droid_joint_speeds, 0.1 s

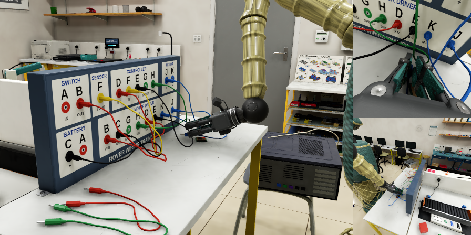R joints 122 20 19 137 -1 78 151, 667 -145 898, 92 10 -38, 11 -99 0, 12. Torso joints 635. Camera 224 888 1233, 42 -87 -25, -90 -44 1

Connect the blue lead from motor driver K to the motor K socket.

[0.46, -0.01, 0.13, 0.20, 0.90, -0.66, -0.11, 1.00, 0.002]
